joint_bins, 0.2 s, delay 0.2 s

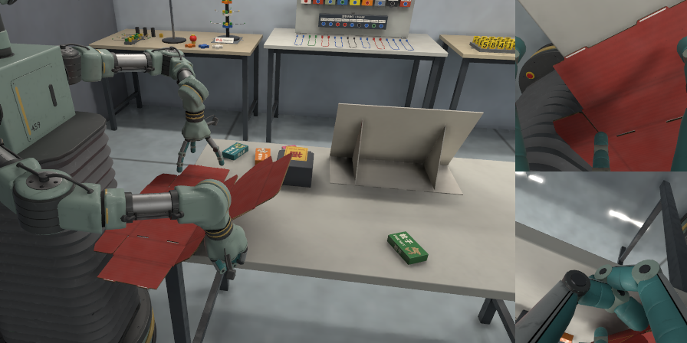R joints 79 31 -88 59 -108 78 14, 665 -213 811, 17 27 -95, -97 20 -12, 88, tips 0 31 93, -14 -7 112, -95 55 129. L joints 79 53 -90 116 -132 102 30, 435 260 824, 0 0 -100, 100 -2 0, 142, tips 0 82 147, 71 -41 147, -71 -41 146. Torso joints 316. Base. Camera 808 -880 1469, -12 86 -50, 99 15 1

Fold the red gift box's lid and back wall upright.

128 128 128 128 128 128 128 169 128 128 129 128 128 128 127 130 127 128 128 128 128 128 128 128 255 128 128 128 128 128 128 128 128 128 128 128 128 128
